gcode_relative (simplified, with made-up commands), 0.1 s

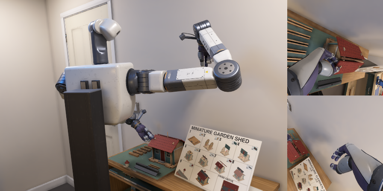R 363 -424 588, 0 0 -100, 100 0 0, 14, tips 15 32 124, 23 61 126, 6 61 125, -10 40 66, -21 39 59. L 480 -72 146, -63 -75 -21, -57 27 78, 3, tips 15 -37 125, 24 -55 125, 5 -54 126, -10 -43 56, -22 -42 51. Base. Camera -943 -630 668, 91 39 -15, 38 -92 -7

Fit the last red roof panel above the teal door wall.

T1 G91 G1 X0.0 Y0.0 Z0.0 A0.0 B0.0 C0.0 S14.4
T2 G91 G1 X0.0 Y0.0 Z0.0 A0.0 B0.0 C0.0 S12.1
T2 M100 (thumb) 0.0 2.1 0.3
T2 M100 (index) 0.1 -2.6 0.2
T2 M100 (middle) 0.0 -3.7 0.3
T2 M100 (ring) 0.1 0.4 1.8
T2 M100 (little) -0.6 0.2 1.3
